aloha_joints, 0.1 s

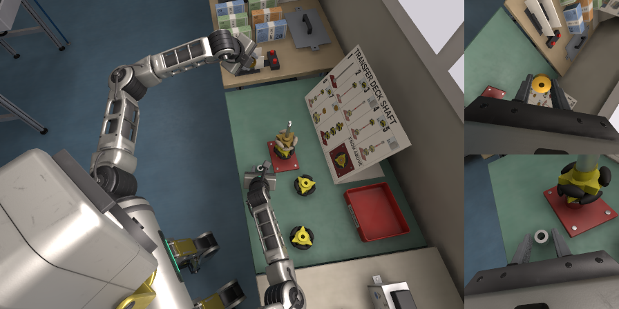R joints 51 1 -82 76 -153 41 31, 469 193 23, 44 62 -65, 81 -59 0, 40. L joints 101 63 -88 84 -112 75 124, 584 443 307, 57 23 -79, 79 13 60, 35. Torso joints 405. Base. Camera 237 -134 958, 16 42 -89, 86 -50 -8
[1.765, 1.106, -1.530, 1.475, -1.959, 1.313, 2.163, 0.32, 0.882, 0.013, -1.439, 1.324, -2.664, 0.714, 0.540, 0.36, 0.405, 0.000, 0.000, 0.000]

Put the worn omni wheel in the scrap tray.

[1.766, 1.107, -1.530, 1.476, -1.959, 1.313, 2.163, 0.23, 0.913, 0.053, -1.413, 1.434, -2.642, 0.796, 0.551, 0.36, 0.405, 0.000, 0.000, 0.000]
